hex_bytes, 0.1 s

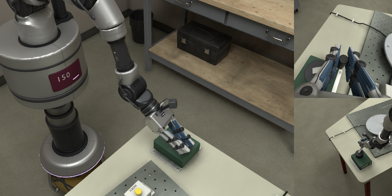R 109 824 614, 65 63 -42, -54 0 -84, 19. Camera 1741, -1 70 71, 100 2 0

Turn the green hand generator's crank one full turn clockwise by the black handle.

7C38007B7800800800FFF
